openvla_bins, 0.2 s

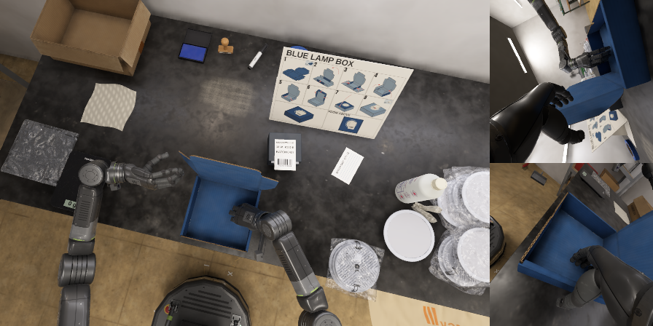R 7 215 1070, 9 27 96, -93 -32 18, 78, tips 15 0 125, 21 93 126, 4 92 125, -12 94 122, -27 92 108. L -228 8 927, 76 -52 39, -64 -70 31, 66, tips 15 -6 125, 21 -87 125, 4 -87 126, -12 -87 122, -27 -87 110. Base. Camera 1113, 0 -23 -97

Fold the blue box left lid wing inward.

126 129 132 128 128 128 209 128 128 128 128 128 128 128 128 128 128 128 128 128 128 128 128 129 127 129 128 128 174 128 128 128 128 128 128 128 128 128 128 128 128 128 128 128 128 128 128
